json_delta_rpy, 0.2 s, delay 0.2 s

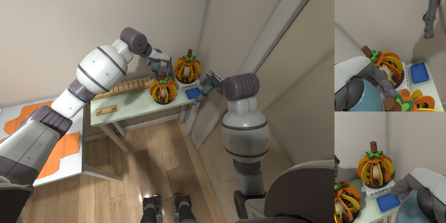R 537 -195 212, 12 46 -88, 88 -46 -12, 119, tips 21 -14 152, 30 130 154, 6 130 155. L 686 -12 205, -1 1 -100, -54 84 1, 31, tips 21 -32 153, 34 -83 154, 9 -83 154. Base. Camera 114 -4 758, 51 -3 -86, -6 -100 0

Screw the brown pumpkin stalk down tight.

{"left": {"position": {"x": 0.3, "y": 0.1, "z": -0.5}, "rotation": {"roll": 0.2, "pitch": 0.0, "yaw": 21.2}, "grip": 0.25}}
